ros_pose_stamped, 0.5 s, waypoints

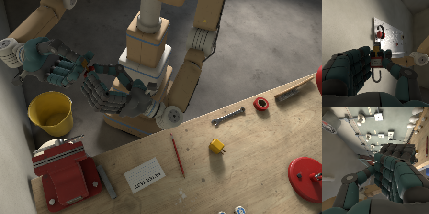R 568 -21 1181, -1 95 30, 0 30 -95, 0, tips 0 -13 179, 43 7 183, 14 7 183, -14 7 183, -43 7 183. L 571 32 1142, 7 -93 37, -100 -8 -3, 32, tips 0 34 180, 43 -25 183, 14 -25 183, -14 -25 183, -43 -25 183. Camera 916 290 1707, -51 -7 -86, -34 93 13
right_pose: {position: {x: 0.5676, y: -0.0210, z: 1.1812}, orientation: {x: -0.590, y: -0.005, z: 0.001, w: 0.808}}
right_gripper: {position: 0.0000}
right_thumb: {thumb_x: 0.0000, thumb_y: -0.0128, thumb_z: 0.1793}
right_index: {index_x: 0.0427, index_y: 0.0067, index_z: 0.1829}
right_middle: {middle_x: 0.0142, middle_y: 0.0067, middle_z: 0.1829}
right_ring: {ring_x: -0.0142, ring_y: 0.0067, ring_z: 0.1829}
right_little: {little_x: -0.0427, little_y: 0.0066, little_z: 0.1829}
left_pose: {position: {x: 0.5706, y: 0.0316, z: 1.1423}, orientation: {x: 0.404, y: -0.387, z: 0.615, w: 0.556}}
left_gripper: {position: 0.0324}
left_thumb: {thumb_x: 0.0000, thumb_y: 0.0335, thumb_z: 0.1800}
left_index: {index_x: 0.0427, index_y: -0.0246, index_z: 0.1830}
left_middle: {middle_x: 0.0142, middle_y: -0.0246, middle_z: 0.1830}
left_ring: {ring_x: -0.0142, ring_y: -0.0247, ring_z: 0.1831}
left_little: {little_x: -0.0427, little_y: -0.0246, little_z: 0.1830}

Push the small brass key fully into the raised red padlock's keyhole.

right_pose: {position: {x: 0.5683, y: -0.0245, z: 1.1797}, orientation: {x: -0.590, y: -0.006, z: 0.001, w: 0.807}}
right_thumb: {thumb_x: 0.0000, thumb_y: 0.0111, thumb_z: 0.1664}
right_index: {index_x: 0.0427, index_y: -0.0038, index_z: 0.1782}
right_middle: {middle_x: 0.0142, middle_y: -0.0038, middle_z: 0.1782}
right_ring: {ring_x: -0.0142, ring_y: -0.0038, ring_z: 0.1782}
right_little: {little_x: -0.0427, little_y: -0.0038, little_z: 0.1782}
left_pose: {position: {x: 0.5706, y: 0.0317, z: 1.1425}, orientation: {x: 0.404, y: -0.387, z: 0.615, w: 0.556}}
left_gripper: {position: 0.0174}
left_thumb: {thumb_x: 0.0000, thumb_y: 0.0086, thumb_z: 0.1721}
left_index: {index_x: 0.0427, index_y: -0.0135, index_z: 0.1796}
left_middle: {middle_x: 0.0142, middle_y: -0.0118, middle_z: 0.1783}
left_ring: {ring_x: -0.0142, ring_y: -0.0118, ring_z: 0.1781}
left_little: {little_x: -0.0427, little_y: -0.0135, little_z: 0.1796}
